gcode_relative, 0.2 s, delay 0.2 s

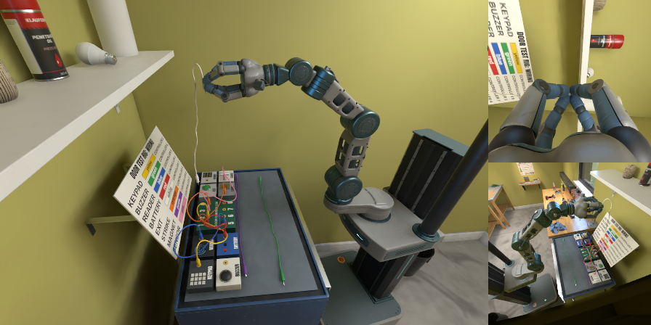R 717 -107 1512, 98 -15 -9, -4 -71 70, 6, tips 0 -13 155, 13 0 156, 0 12 156, -12 0 156. Base. Camera 771 561 1676, -19 -81 -55, -97 23 -1

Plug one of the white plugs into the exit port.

G91 G1 X-29.3 Y-11.8 Z-3.3 A0.5 B1.3 C-0.5 S0.0
